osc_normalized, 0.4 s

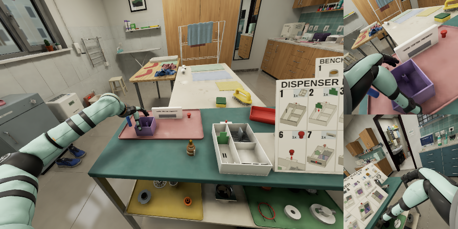R 297 -468 293, 83 39 -38, 42 -91 -1, 81, tips 13 -10 103, 18 89 104, 3 90 105. L 603 417 63, 13 -32 -94, -95 -31 -2, 81, tips 13 20 98, 18 -96 101, 4 -96 102. Base. Head 25 21. Camera 207 40 436, 73 40 -55, 42 -90 -10

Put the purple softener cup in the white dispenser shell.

[0.000, 0.000, 0.000, 0.000, 0.000, 0.000, -1.00, 0.000, 0.000, 0.000, 0.000, 0.000, 0.000, 0.000, 0.000, 0.000, 0.000, 0.000, -0.024, 0.000, 0.000, 0.000, -1.00, 0.000, -0.010, 0.006, 0.000, 0.015, 0.011, 0.000, 0.017, 0.009, 0.000, 0.000, 0.000, 0.000, 0.000]
